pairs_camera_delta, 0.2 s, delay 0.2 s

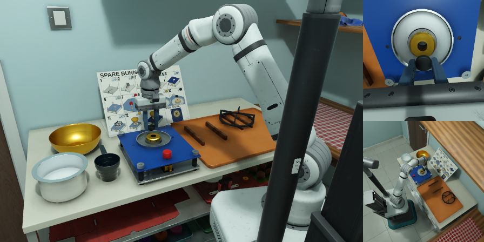R -120 16 1050, -2 91 42, -91 15 -38, 30. Base. Camera 585, 3 -91 -42

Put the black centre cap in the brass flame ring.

position x=+9 y=+15 z=-16 grip=-5 | base forward=+0 left=+0 turn_left=+0.0
